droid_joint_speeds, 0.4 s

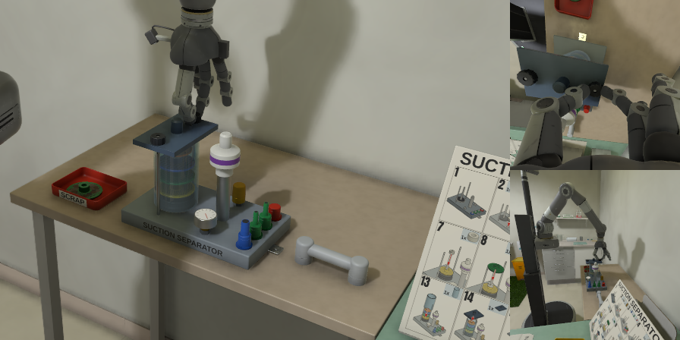R joints 53 40 29 109 -41 45 -10, 511 -250 210, 0 0 -100, 99 -12 0, 17, tips 0 -21 175, 30 105 172, 0 19 177, -30 95 176. Torso joints 929. Base. Camera -741 -644 782, 86 18 -47, 24 -97 6

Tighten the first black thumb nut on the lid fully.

[-0.03, -0.01, -0.04, 0.01, 0.02, -0.02, 0.05, 0.98, 0.000, 0.000, 0.000, 0.000, 0.000, 0.000, 0.000, 0.000, 0.000, 0.000, 0.000, 0.000, 0.000, 0.000, 0.000, 0.000]
